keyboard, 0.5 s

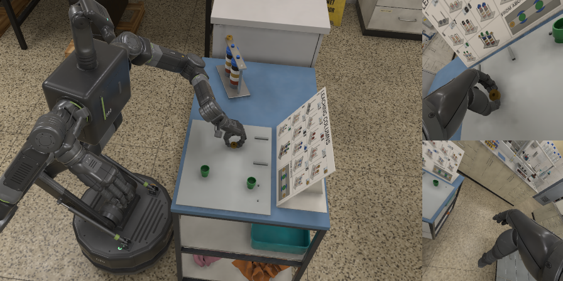R -238 857 561, 0 100 0, 95 0 -32, 96, tips 15 -12 123, 21 106 124, 4 106 125, -13 107 122, -28 104 102. L 140 1259 1063, 0 100 0, -99 0 -12, 23, tips 15 -28 124, 24 -66 125, 6 -66 125, -10 -40 63, -21 -39 57. Base. Camera 1283, 3 76 65, 100 -3 0

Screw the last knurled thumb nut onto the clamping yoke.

L> r2 x15 thumb 0 -1 0 index 0 1 0 middle 0 1 0 ring 0 0 -4 little -1 -1 -4
